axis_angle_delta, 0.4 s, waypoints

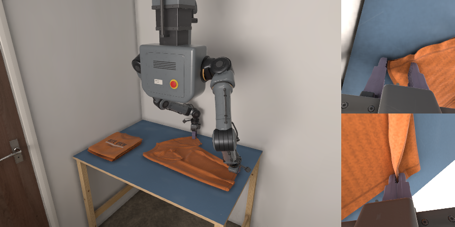R 232 -318 24, 64 0 -77, 77 0 64, 4. L 512 136 16, 0 1 -100, -96 -27 0, 40. Base. Camera -1009 -651 892, 77 52 -37, 55 -83 -1

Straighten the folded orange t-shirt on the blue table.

right position: 0.1 0.1 0.1; gripper: 0.6
left gripper: 3.3
base: 0.0 0.0 0.0
